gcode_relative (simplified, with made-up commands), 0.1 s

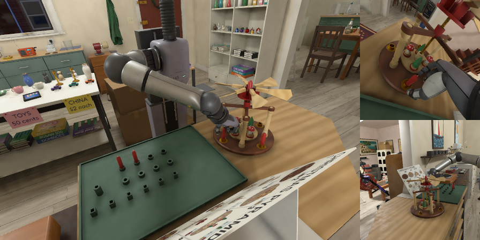R 459 19 69, -25 4 -97, 27 96 -4, 29, tips 13 11 104, 12 68 105, 5 37 62, -8 34 55. Base. Camera 869 -360 485, -76 35 -54, 46 89 -7

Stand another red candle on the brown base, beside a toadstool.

G91 G1 X4.0 Y-15.2 Z6.1 A-0.3 B-0.4 C2.5 S28.7
